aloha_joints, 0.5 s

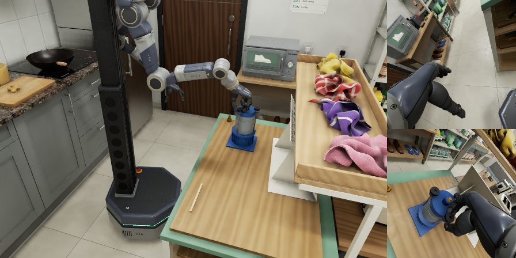R joints 6 22 9 82 15 -72 -32, 556 -247 1031, 0 0 -100, 96 27 0, 23, tips 14 26 125, 24 63 125, 6 63 126, -10 40 66, -21 39 59. L joints 2 -39 12 79 35 -5 -26, 191 289 797, 0 0 -100, -96 -29 0, 96, tips 15 12 123, 21 -106 124, 4 -106 125, -13 -107 122, -28 -104 102. Torso joints 816. Base. Camera 370 -1440 1655, -2 85 -53, 100 4 2
[0.028, -0.685, 0.217, 1.386, 0.615, -0.085, -0.449, 1.00, 0.015, 0.012, 0.123, 0.021, -0.106, 0.124, 0.004, -0.106, 0.125, -0.013, -0.107, 0.122, -0.028, -0.104, 0.102, 0.104, 0.380, 0.156, 1.430, 0.270, -1.249, -0.553, 0.24, 0.014, 0.026, 0.125, 0.024, 0.063, 0.125, 0.006, 0.063, 0.126, -0.010, 0.040, 0.066, -0.021, 0.039, 0.059, 0.816, 0.000, 0.000, 0.000]

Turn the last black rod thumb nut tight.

[0.031, -0.685, 0.217, 1.389, 0.613, -0.088, -0.450, 1.00, 0.015, 0.012, 0.123, 0.021, -0.106, 0.124, 0.004, -0.106, 0.125, -0.013, -0.107, 0.122, -0.028, -0.104, 0.102, -0.416, 0.427, 0.478, 1.405, -0.610, -1.288, 0.721, 0.04, 0.017, 0.046, 0.120, 0.023, 0.053, 0.123, 0.005, 0.054, 0.122, -0.010, 0.040, 0.061, -0.020, 0.039, 0.054, 0.815, 0.000, 0.000, 0.000]
